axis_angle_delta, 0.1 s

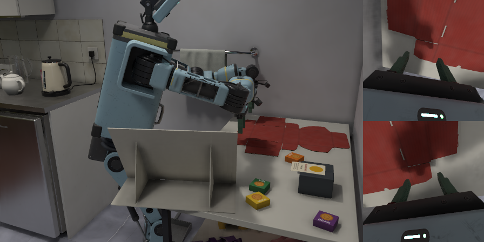R 474 -22 77, 4 -3 -100, -44 -90 0, 69. L 620 268 80, 2 -2 -100, -45 -89 1, 70. Base. Camera -4 -1497 641, 12 94 -32, 99 -14 -3

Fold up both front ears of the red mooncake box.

right position: -0.5 -0.1 -3.4; rotation: 0.97 0.20 -0.16 3.2
left position: 0.4 0.6 -3.4; rotation: -0.53 0.85 0.00 3.2
base: 0.0 0.0 0.0
